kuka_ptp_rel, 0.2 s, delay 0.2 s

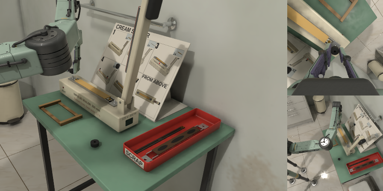R joints 50 99 -79 85 97 -101 -159, 784 -71 118, 0 0 -100, -27 96 -1, 23. Torso joints 530. Base. Camera 11 -690 477, 83 33 -44, 39 -92 5

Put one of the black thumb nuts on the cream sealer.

PTP_REL {A1 0.02, A2 -0.64, A3 -0.38, A4 0.18, A5 -0.55, A6 0.39, A7 0.01}
GRIP(0.0)
